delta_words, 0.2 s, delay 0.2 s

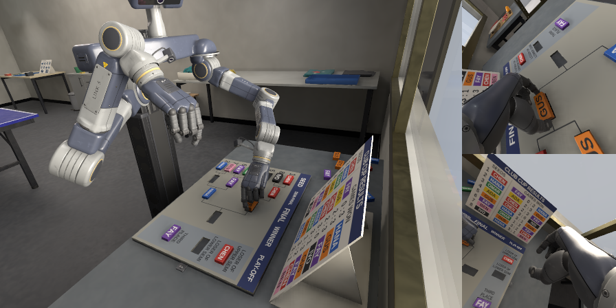R -117 211 521, 0 100 0, 87 0 -49, 17, tips 15 24 124, 15 69 125, 7 43 74, -10 40 66, -22 39 60. L 30 525 691, 0 100 0, 49 0 87, 37, tips 15 -10 125, 15 -81 126, 6 -43 68, -10 -42 61, -22 -40 55. Base. Camera 546, -3 44 90, 100 7 0

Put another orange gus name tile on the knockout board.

R close 1t500501500i501499500m500500500r500500500l500500500 L down 5 tipaway 0 close 15t499496500i500504500m500500500r500500500l500500500 B500500500
